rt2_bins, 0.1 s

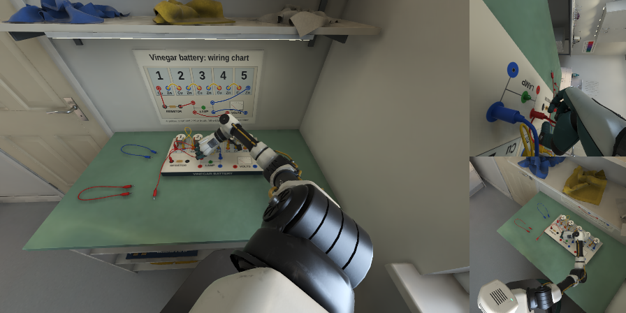R 535 -412 920, 73 13 -67, -17 99 0, 9, tips 18 30 107, 18 64 107, 7 43 70, -10 41 63, -21 39 58. Base. Head -52 45. Camera 51 -70 1483, 42 -55 -72, -79 -62 1

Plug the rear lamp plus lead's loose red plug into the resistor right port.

0 125 127 134 128 128 128 222 128 129 127 128 127 128 128 128 128 128 128 128 128 128 129 128 128 128 128 128
